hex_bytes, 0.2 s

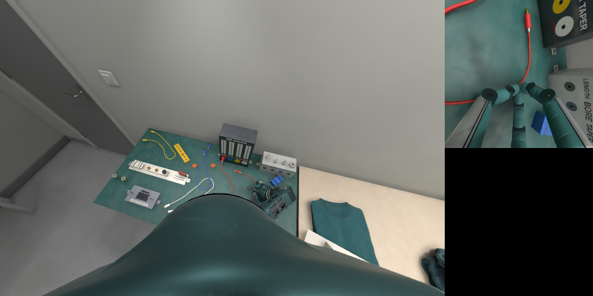R 212 871 303, -9 77 63, 80 -32 50, 0, tips 0 -7 153, 7 4 154, -7 4 154. Base. Camera 1695, 0 83 55, 100 0 0

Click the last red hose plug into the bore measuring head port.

7F87FD80B800800800FFF8008008007F27F37F880D8007ED800800800
